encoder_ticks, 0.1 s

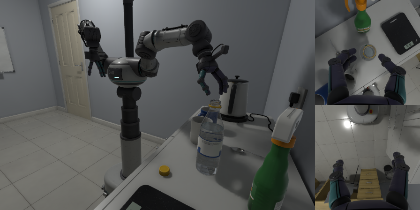R joints 148 -5 56 88 -24 -71 -29, 272 44 246, 0 0 -100, 0 100 0, 83, tips 0 -50 96, 8 49 97, -8 49 97. L joints 116 22 -88 61 79 -64 58, 318 585 237, 31 42 -85, 81 -59 0, 38, tips 0 25 96, 8 -24 97, -8 -24 97. Torso joints 293. Camera 719 645 307, -83 -49 -29, -51 86 2
3736,1986,2680,3046,1773,1243,1715,83,0,-50,96,8,49,97,-8,49,97,3365,2294,1050,2740,2951,1321,2705,38,0,25,96,8,-24,97,-8,-24,97,293

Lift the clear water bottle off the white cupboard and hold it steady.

3736,1986,2680,3046,1773,1243,1715,83,0,-50,96,8,49,97,-8,49,97,3335,2357,1065,2613,2914,1266,2779,29,0,20,96,8,-19,97,-8,-19,97,293
